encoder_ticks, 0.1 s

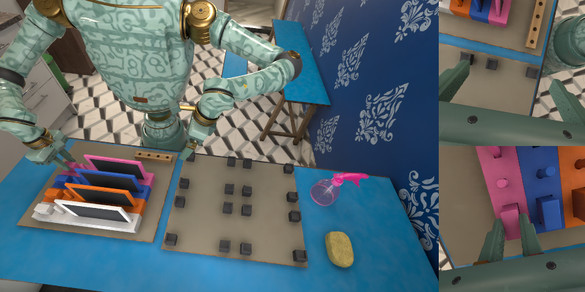R joints 46 39 -54 105 96 -111 -3, 438 -181 84, 1 16 -99, 100 -1 1, 21. L joints 65 71 -60 122 126 -93 -14, 385 246 231, 0 -41 -91, -100 -1 0, 110. Torso joints 367. Base. Camera 775 354 724, -62 -1 -79, -10 99 7
2574,2496,1436,3239,3144,789,2017,21,2786,2852,1368,3438,3482,995,1884,110,367,0,0,2048

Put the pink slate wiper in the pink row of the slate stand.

2560,2492,1442,3234,3128,796,2006,16,2787,2852,1369,3438,3483,994,1885,110,367,0,0,2048
